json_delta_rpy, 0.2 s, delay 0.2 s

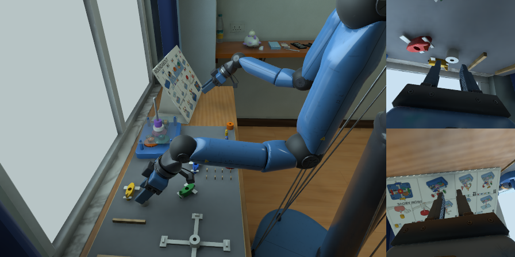R 647 -237 968, 68 33 -66, -44 90 0, 30. L 532 445 927, 57 24 -79, -38 92 0, 46. Base. Camera 132 819 1502, 41 -73 -55, -88 -47 -4

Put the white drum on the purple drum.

{"left": {"position": {"x": -0.4, "y": 0.8, "z": -8.6}, "grip": 0.06}}
